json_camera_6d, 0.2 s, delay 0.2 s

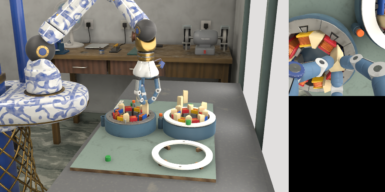R 5 14 1260, 0 95 31, 34 29 -89, 11, tips 0 -13 146, 12 7 146, -12 7 146. Base. Camera 528, -1 -95 -31
{"arm": {"position": [0.005, 0.014, 1.260], "rotation": [0.942, -0.107, 0.319, 0.337, 0.293, -0.895], "gripper": 0.011, "thumb": [0.000, -0.013, 0.146], "index": [0.012, 0.007, 0.146], "middle": [-0.012, 0.007, 0.146]}, "base": [0.000, 0.000, 0.000]}

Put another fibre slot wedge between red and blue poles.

{"arm": {"position": [0.006, 0.024, 1.263], "rotation": [0.942, -0.108, 0.319, 0.337, 0.292, -0.895], "gripper": 0.000, "thumb": [0.000, -0.004, 0.142], "index": [-0.001, -0.001, 0.138], "middle": [0.000, -0.001, 0.139]}, "base": [0.000, 0.000, 0.000]}
